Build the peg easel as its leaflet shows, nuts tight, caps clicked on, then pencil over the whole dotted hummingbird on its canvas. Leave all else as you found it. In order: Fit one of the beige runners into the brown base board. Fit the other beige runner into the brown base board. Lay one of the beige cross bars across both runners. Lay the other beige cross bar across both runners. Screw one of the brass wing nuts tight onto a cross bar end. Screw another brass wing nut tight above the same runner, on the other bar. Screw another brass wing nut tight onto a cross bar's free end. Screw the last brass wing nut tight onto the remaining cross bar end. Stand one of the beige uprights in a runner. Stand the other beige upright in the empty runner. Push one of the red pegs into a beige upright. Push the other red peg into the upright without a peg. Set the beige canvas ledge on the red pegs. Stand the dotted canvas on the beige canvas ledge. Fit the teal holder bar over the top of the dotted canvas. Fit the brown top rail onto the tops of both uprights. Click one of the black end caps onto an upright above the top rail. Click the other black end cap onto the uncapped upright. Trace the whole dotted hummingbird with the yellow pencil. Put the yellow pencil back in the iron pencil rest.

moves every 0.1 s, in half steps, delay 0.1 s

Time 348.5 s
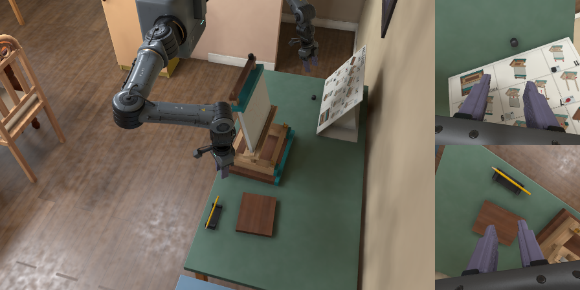C550 R502792467500600500457500590030e432706466 L621815646528596491568486572048e564705702

L525602512485462497500
L523604508485464497500e495570475
L519602506485466497500e494570469
L515594503486470496500e492570468
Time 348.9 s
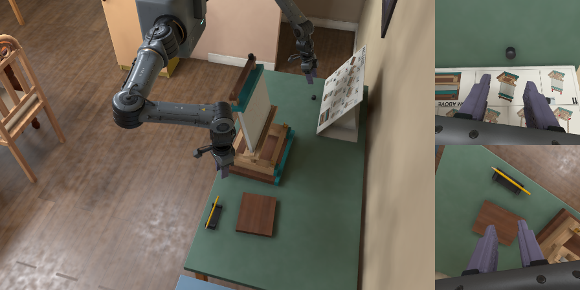C550 R502791467500600500457500590030e432706466 L626838650532594490544494590048e564721697

L510570501489478497500e493556474
L506542499492486498500
L504518495
L501506497500498500500
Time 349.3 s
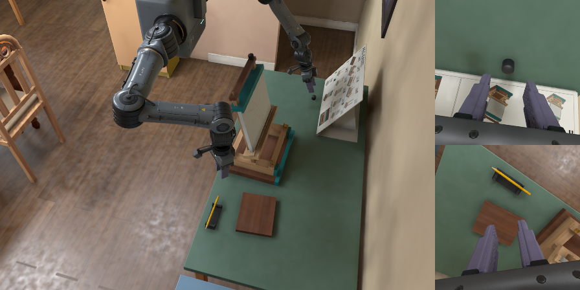C550 R502792467499600500457500590030e432706465 L628852651536593489529500596048e562733692

hold
hold
L504508498
L507520496
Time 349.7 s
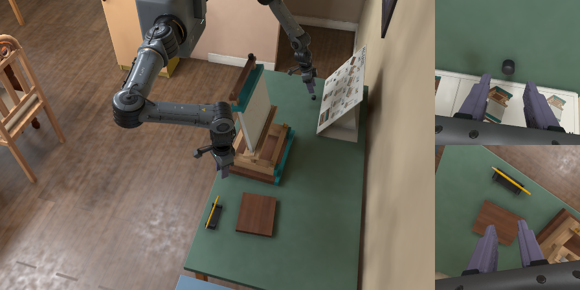C550 R502792467500600500457500590030e432706465 L628852650536593490529500596048e562734691

L514536492
L519548492497500499500
L518548495
L514540497
